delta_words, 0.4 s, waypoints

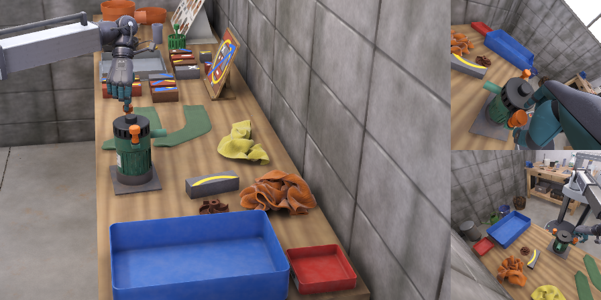R -289 769 1784, 0 100 0, -1 0 -100, 24, tips 15 18 122, 15 76 123, 6 36 87, -8 31 79, -18 32 70. Base. Camera 990, 1 46 89, 100 -1 0

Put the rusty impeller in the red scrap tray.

R up 20 tipnear 1 close 1t500499500i500500500m500500500r500500499l501500499 B500500500
